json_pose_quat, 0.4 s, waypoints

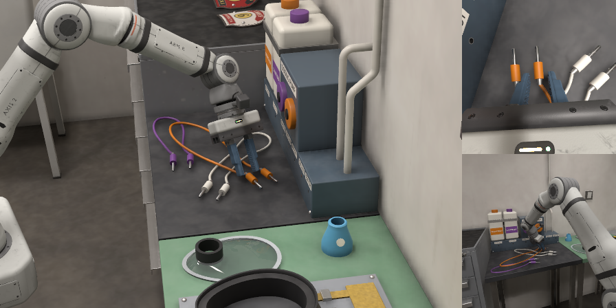R 657 -135 826, 3 -50 -87, -100 -7 1, 28. Base. Camera 9 -1464 1677, 37 80 -48, 90 -44 -4
{"arm": {"position": [0.657, -0.135, 0.826], "rotation": [0.181, 0.706, -0.659, 0.186], "gripper": 0.028}, "base": [0.000, 0.000, 0.000]}

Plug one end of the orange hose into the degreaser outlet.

{"arm": {"position": [0.658, -0.150, 0.812]}}
